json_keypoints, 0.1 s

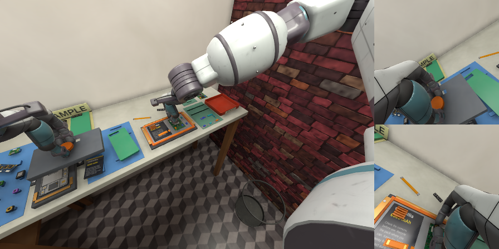R 663 -217 29, 0 0 -100, 99 -12 0, 0, tips 24 43 133, 27 70 136, 9 55 79. L 629 143 118, 2 -3 -100, -100 0 -2, 27, tips 21 -35 154, 34 -83 155, 8 -83 155. Base. Camera 248 -43 428, 60 -38 -70, -53 -85 0
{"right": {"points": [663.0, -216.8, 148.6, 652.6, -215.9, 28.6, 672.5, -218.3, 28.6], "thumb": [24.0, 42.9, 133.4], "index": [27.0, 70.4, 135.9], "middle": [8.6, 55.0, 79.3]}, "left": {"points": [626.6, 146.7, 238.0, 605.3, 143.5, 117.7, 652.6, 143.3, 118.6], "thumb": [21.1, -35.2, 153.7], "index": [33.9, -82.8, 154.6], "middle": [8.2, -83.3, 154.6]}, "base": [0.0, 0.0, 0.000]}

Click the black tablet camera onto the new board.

{"right": {"points": [662.5, -217.7, 146.6, 652.1, -216.8, 26.6, 672.0, -219.1, 26.5], "thumb": [25.1, 51.0, 129.6], "index": [28.2, 62.6, 131.9], "middle": [8.6, 55.0, 79.2]}, "left": {"points": [626.8, 146.6, 238.3, 613.2, 143.3, 118.0, 645.1, 143.2, 118.6], "thumb": [21.8, -44.3, 151.6], "index": [32.7, -76.7, 153.5], "middle": [8.1, -79.2, 153.4]}, "base": [0.1, 0.0, 0.000]}
